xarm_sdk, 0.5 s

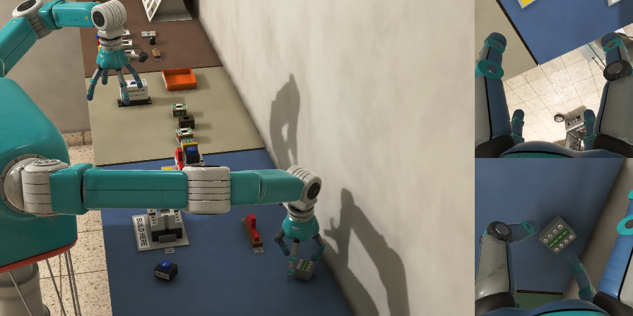R 584 -400 64, 10 8 -99, 64 -77 0, 50, tips 0 -32 123, 96 0 109, 0 31 123, -96 0 108. L 398 217 293, 0 0 -100, 0 -100 0, 126, tips 0 73 123, 73 0 123, 0 -73 123, -73 0 123. Base. Camera -299 -1539 1162, 46 73 -50, 85 -53 0
right.set_servo_cartesian([583.9, -399.7, 64.0, 179.8, -7.1, 39.6])
right.set_gripper_position(334)
right.move_thumb(0.0, -31.8, 122.8)
right.move_index(95.6, 0.0, 109.0)
right.move_middle(0.0, 31.3, 122.9)
right.move_ring(-96.3, 0.0, 108.3)
left.set_servo_cartesian([398.1, 216.9, 292.6, -180.0, 0.0, 0.0])
left.set_gripper_position(850)
left.move_thumb(0.0, 72.7, 123.1)
left.move_index(72.8, 0.0, 123.1)
left.move_middle(0.0, -72.8, 123.1)
left.move_ring(-72.8, 0.0, 123.1)
base.move(0.0, 0.0, 0.0)

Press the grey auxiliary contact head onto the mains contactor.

right.set_servo_cartesian([589.3, -409.2, 55.6, 179.4, -7.2, 39.5])
right.set_gripper_position(338)
right.move_thumb(0.0, -31.2, 122.8)
right.move_index(95.9, 0.0, 108.8)
right.move_middle(0.0, 31.6, 123.0)
right.move_ring(-95.6, 0.0, 109.0)
left.set_servo_cartesian([397.9, 217.0, 292.5, -180.0, 0.0, 0.0])
base.move(-0.1, 0.0, 0.0)
